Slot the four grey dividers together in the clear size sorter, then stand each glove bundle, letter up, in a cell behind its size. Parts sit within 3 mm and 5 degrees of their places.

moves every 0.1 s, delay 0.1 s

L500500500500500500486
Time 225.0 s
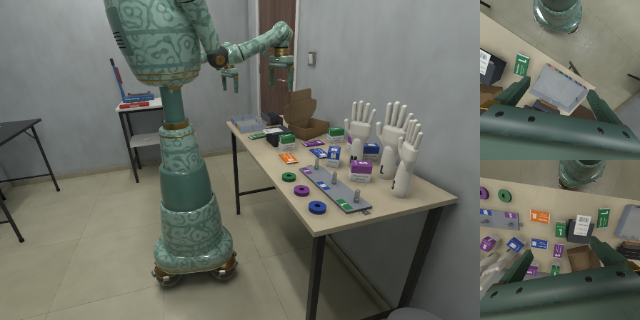C526 R545552550500600499442501582110e477516536 L483570632499600500442500582110e414518612

R503496493501502499500 L498498506500503500500
R507491481502504497500 L494496516500508500470
R511485468503506495500 L490494526500513500500
R514481459504508493500e505505480 L487493534500517500477
R515479454505510492500e507505477 L485492538500519500500
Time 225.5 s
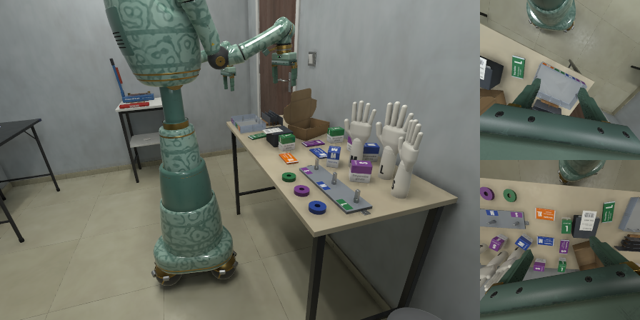C526 R549548541506600503448501585110e478516533 L480568640499600500454500589059e413518616

R515478453505510492500e508504478 L484491539501519500478
R513478452504510492500e508502479 L483491538501519500500
R512478451503510492500e508501479 L482492537500519500487
R511478451503510492500e508500480 L484493533500517500500
R510479451503510492500e508500481 L486494526500513500500
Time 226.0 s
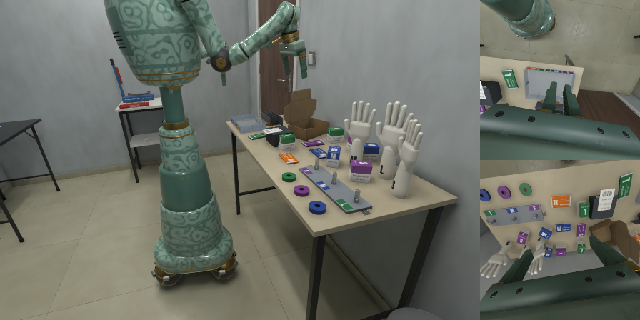C526 R556536515522597508464500593110e482518521 L472564660500600500488500599014e406517631

R507481456502509492500e507499484 L491496516500508500500
R505485465501507494500e506499488 L496498507
R503490478501504496500e504499493 L499499501500501500500
L500500500
R500499499500501500500
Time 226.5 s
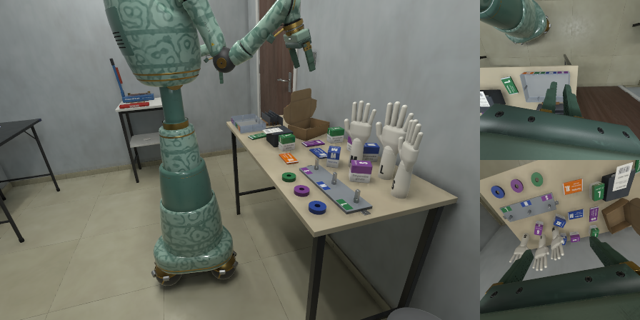C526 R560528498533594509476500597110e485518513 L469563666500600500499500600014e403515636

hold
hold
R500502500e501501507 L500501499
R500507500e505503521 L500506499e499507501
R499514501e508507530 L500514500e499514502
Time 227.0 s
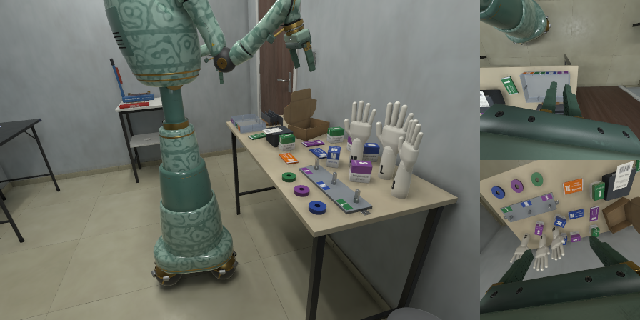C526 R560528497533594508477500597110e486518514 L469563666500600500499500600014e403516636

R499520501e509510531 L500520501e499520501
R500524501e508511531 L500525501e499522501
R500527500e507511528 L499527500e498522501
R499525500e505513520 L499524500e498521501
R499521500e505514513 L500521499e499521501
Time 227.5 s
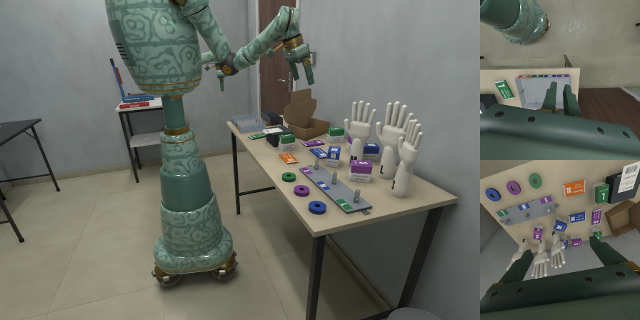C526 R560540497534594509477499597110e490523530 L468576666500600500499500600014e403525637

R499520500499499500500e505515511 L500519499e500521501
R500520500e506515511 L500520500e500522500
R500521500e505515511 L500522500e499522501
R500522500e505515510 L500522500e499522501
R500522501e505515510 L499521500e499522501
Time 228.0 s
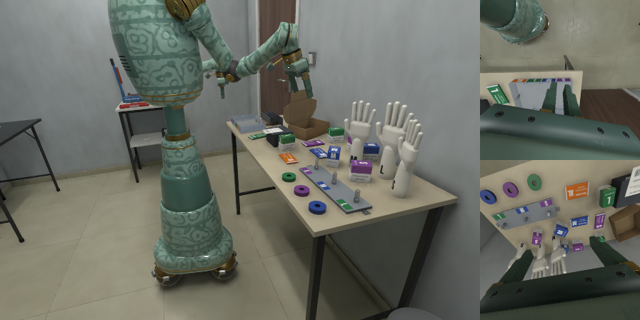C526 R560552497534594508476500597110e492531536 L469587666500600500499500600014e403537637

R499521501e506515510 L499520500e499522501
R499520500e506514510 L500521500e499522502
R500518500e508512510 L500519500e500522502
R500513500e510509511 L500513500e500521502
R499507500e509502510 L500506500e499512502
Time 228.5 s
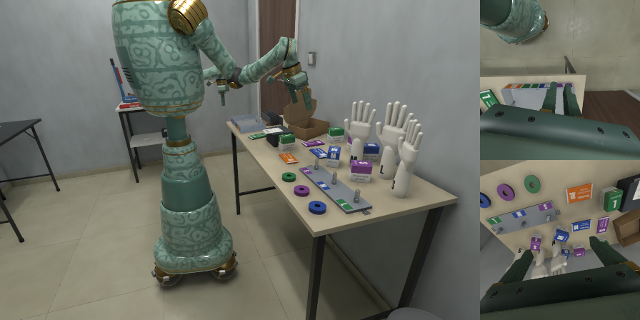C526 R560563498534594508476500597110e495539542 L469598666500600500499500600014e402549638

hold
hold
hold
hold
hold
R500500500 L500500500e495496510
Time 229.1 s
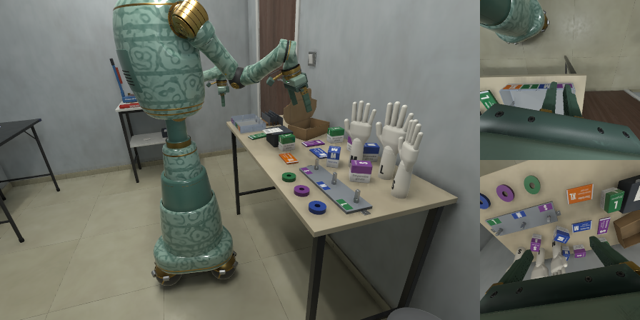C526 R560564497534594508476500597110e497539545 L469599666500600500499500600014e402552639

Le490489525
L500499499e488484533
L500500499e489481534
Le492479533
L500500499e494477531
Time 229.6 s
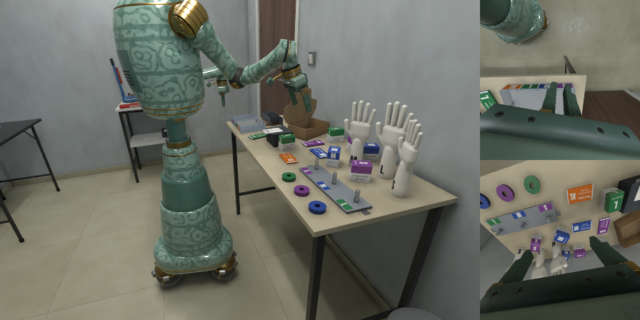C526 R560564498534594508476500597110e497539545 L469599666500600500498500600014e398546651

Le497476528
Le499475526
L499500499e501474524
Le503474522
Le505475519
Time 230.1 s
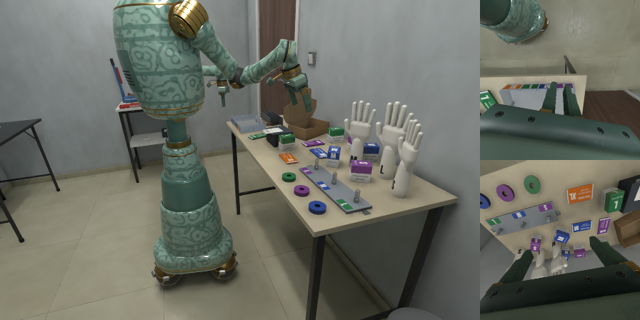C526 R560564497534594508476500597110e497539545 L469599666500600501498499600014e397533665

hold
Le501493505
hold
hold
hold
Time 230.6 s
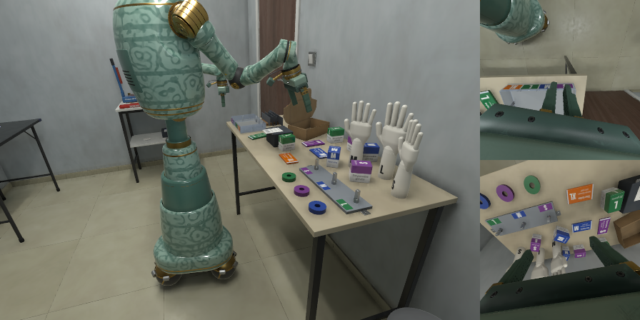C526 R560564497534594508476500597110e497539545 L469599666500600500498500600014e399526671

B500500499
B501502494
B503505485
B506509475
B508513465
B510516456
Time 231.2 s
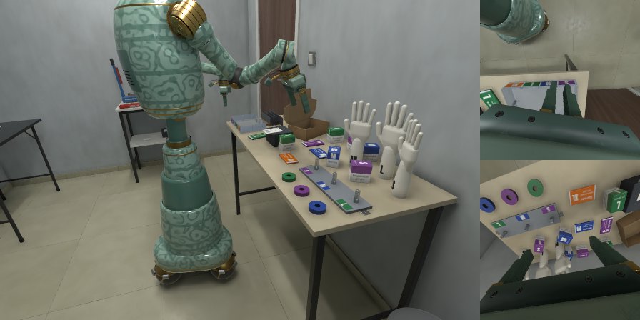C526 R557564494534594507480500598110e497539544 L473599666500600500502500600014e403526674

B512518448
B514521440
B516523433
B517525428
B518526424
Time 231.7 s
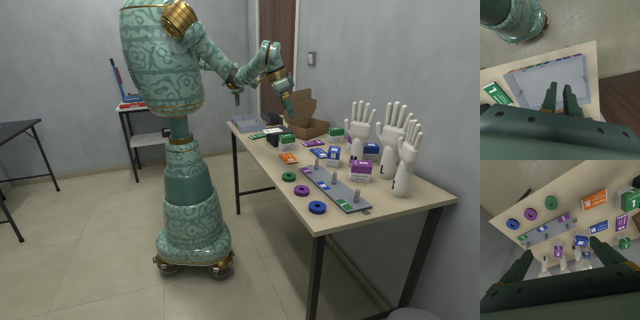C526 R542564479535594500500500600110e493539540 L495599665500600500522500597014e428526686

B519527421
B520528419
B520528419
B519528419
B519527421
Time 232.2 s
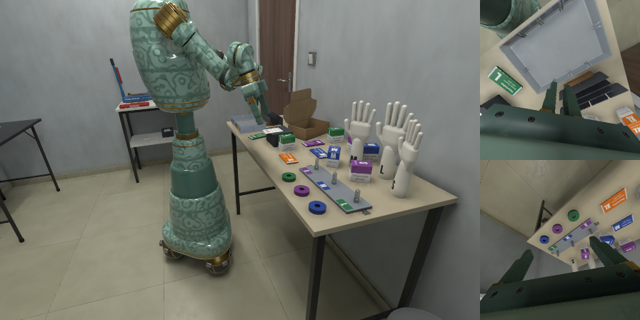C526 R519564465533594491527500596110e487539536 L522599656500600500547500588014e467526695

B518526425
B517524429
B515523435
B513520442
B511518450
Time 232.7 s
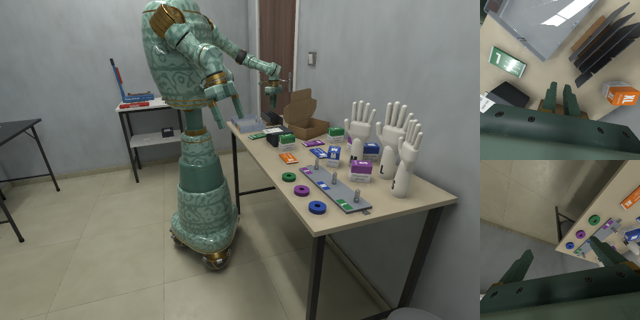C526 R489564457529594481554500584110e480539534 L549599638500600500571500570014e505526693

B510515458
B508512467
B505508477
B503504488
hold
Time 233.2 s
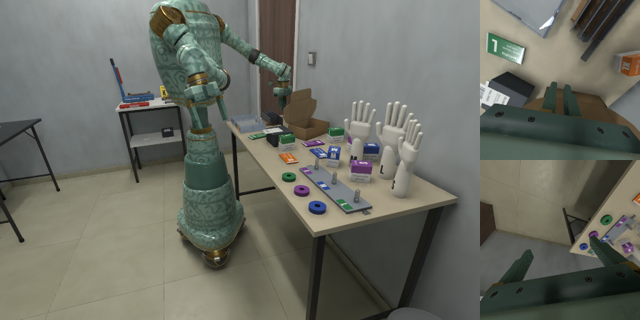C526 R474564456526594477566500575110e477539534 L560599627500600500581500559014e524526687

hold
hold
hold
L499503512500503500500
L497506525500506500500
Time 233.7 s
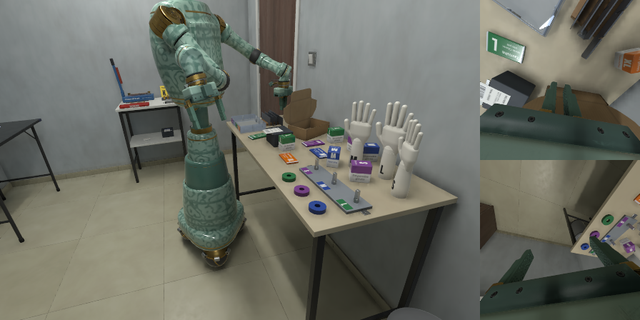C526 R473564456526594477566500575110e477539534 L560599626500600500581500558014e524526687

L496509538500509500500
L496511546500511500500
L496512550500512500500
L495513550500512500500
L495513549500512500500
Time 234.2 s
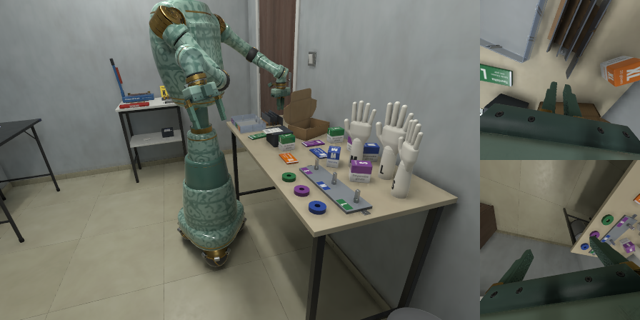C526 R473564456526594477566500575110e477539534 L559604647500600500590500544014e518523701

L496513547500512500500
L497514538500509500500
L497513527500506500500
L498508513
L500503504
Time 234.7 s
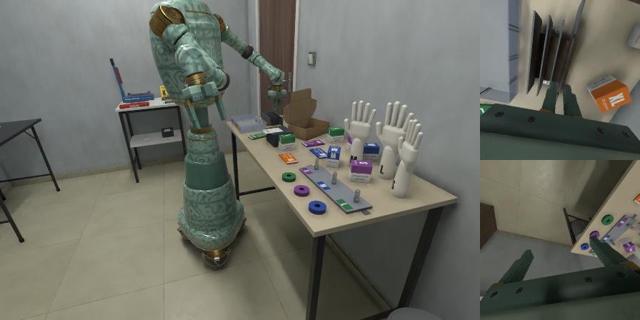C526 R473564456526594477566500575110e477539534 L556611668500600500596500527014e511519711

L500501500
hold
hold
L497502510
L496505518
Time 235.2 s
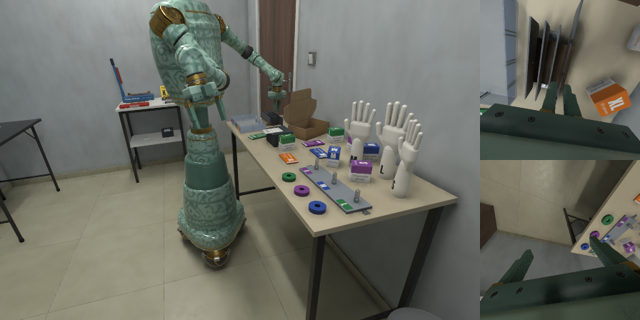C526 R473564456526594477566500575110e477539534 L556612670500600500596500526014e511519711

L497511515
L499516506
L500519500
L500517499
L500512500
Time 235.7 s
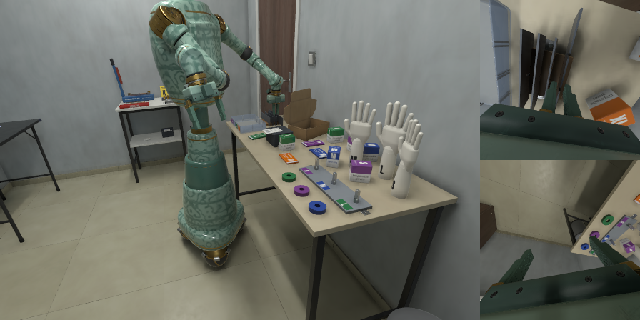C526 R473564456526594477566500575110e477539534 L555620675500600500596500526014e510521711

L500507500
L500503501
L499501500
hold
hold
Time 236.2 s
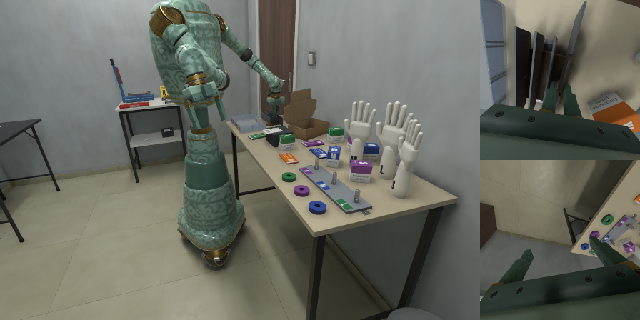C526 R473564456526594477566500575110e477539534 L555623675500600500596500526014e510524709

L500499500500500500486
hold
hold
L500500500
L500497500
L500485500
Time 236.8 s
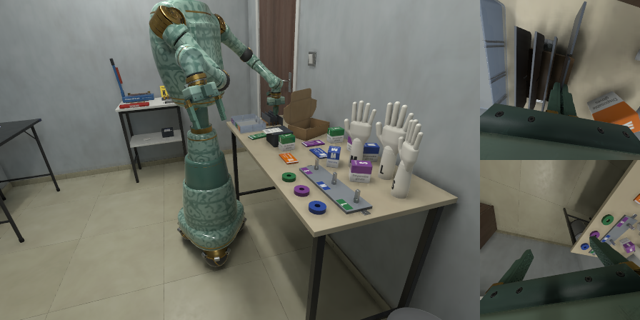C526 R473564456526594477566500575110e477539534 L555623675500600500596500526002e510524709

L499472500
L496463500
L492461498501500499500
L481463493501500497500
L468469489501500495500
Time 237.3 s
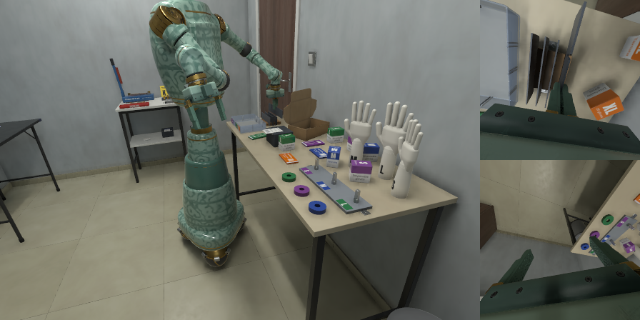C526 R473564456526594477566500575110e477539534 L554609674501600501596499526002e509515716

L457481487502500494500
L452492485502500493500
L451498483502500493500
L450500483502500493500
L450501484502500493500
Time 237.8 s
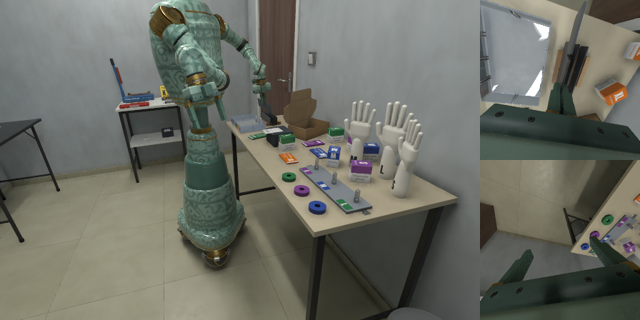C526 R473564456526594477566500575110e477539534 L535600668512599504596488526002e503509723

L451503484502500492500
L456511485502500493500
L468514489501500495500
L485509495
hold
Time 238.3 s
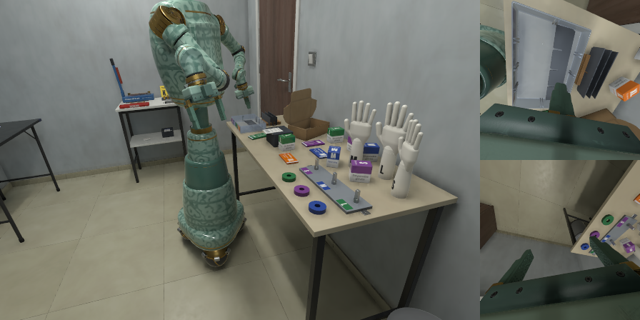C526 R473564456526594477566500575110e477539534 L509603659526596507593473525000e496520721

hold
L500503509499500503512
L500506519498500506535
L501510529497500510500
L501514535497500513520
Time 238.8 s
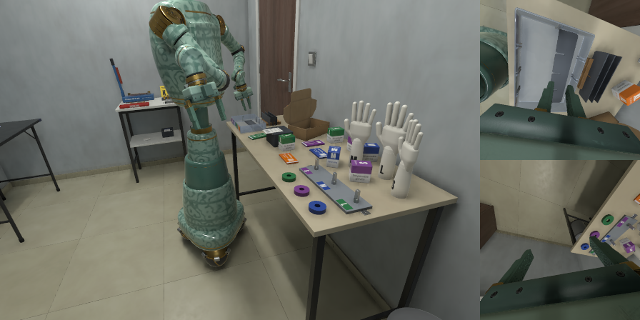C526 R473564456526594477566500575110e477539534 L508605663522597506594477525035e496517723

L501516537497500513500
L501517535497500512504
L502517525497500508500
L501516513498500504500
L500510505
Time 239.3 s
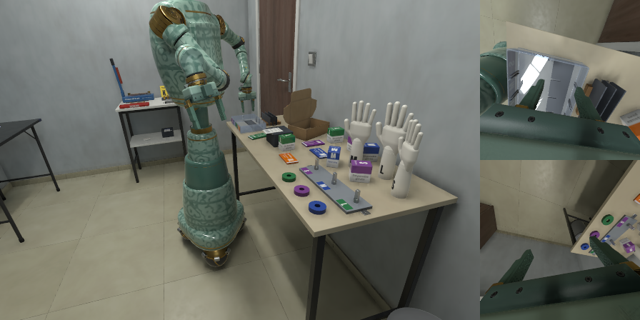C526 R473564456526594477566500575110e477539534 L509614680502600500596498526060e497506728

L499504501500500501500
hold
L500500500
hold
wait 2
L502504500
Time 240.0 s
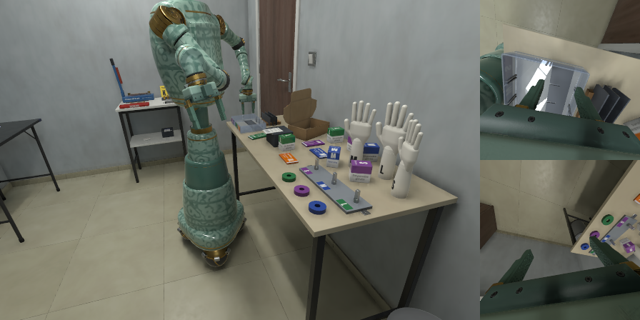C526 R473564456526594477566500575110e477539534 L509617681500600500596500526060e497507727

L503509501
L502516501
L501521500
L500519499
L499513500
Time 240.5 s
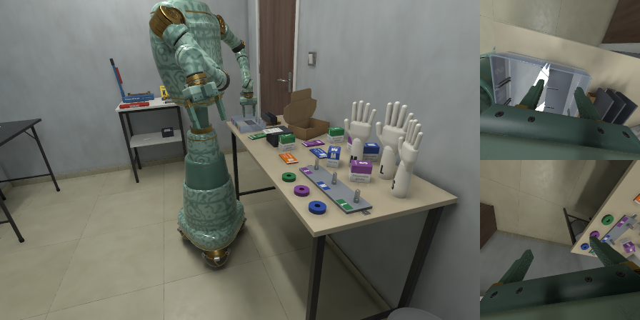C526 R473564456526594477566500575110e477539534 L510622682500600500597500526060e497512725

L499506500
L500502500
hold
hold
hold
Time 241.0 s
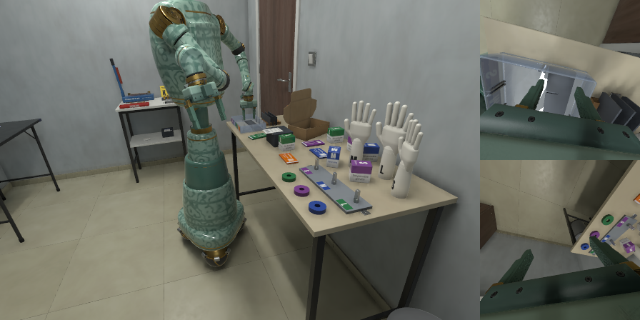C526 R473564456526594477566500575110e477539534 L510627682500600500597500526060e496515724

L500504500
L500508500
L500509500
L500508500
L500507500
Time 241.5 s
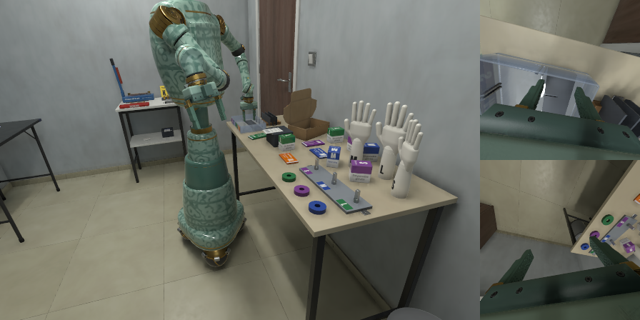C526 R473564456526594477566500575110e477539534 L510630682500600500597500526060e496517723

L500506501
L500504500
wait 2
L499501500500500500487
L499500500
hold
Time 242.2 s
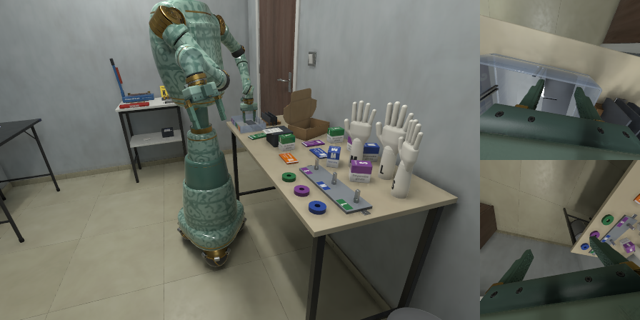C526 R473564456526594477566500575110e477539534 L510632682500600500597500526059e496518722

hold
hold
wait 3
L500498500500501500490
L500495500
L500490500
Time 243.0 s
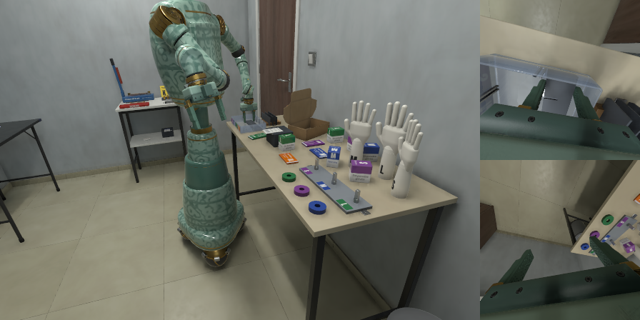C526 R473564456526594477566500575110e477539534 L510632682500600500597500526054e496518722

L500486500
L500482500
L500479500
L500478500
L500479500
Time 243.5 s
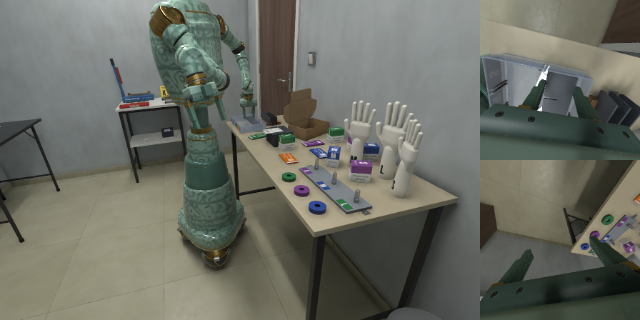C526 R473564456526594477566500575110e477539534 L510624682500600500597500525054e496512725

L500481500
L500484500
L499490500
L499495500
hold
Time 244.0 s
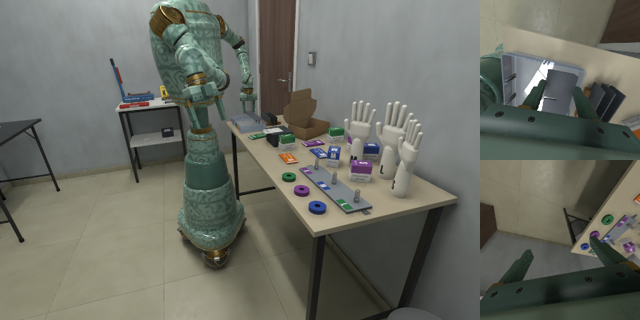C526 R473564456526594477566500575110e477539534 L510615682500600500597500525054e497506728

hold
hold
L503496486500504500500
L507491472500508500500
L511487460500512500500
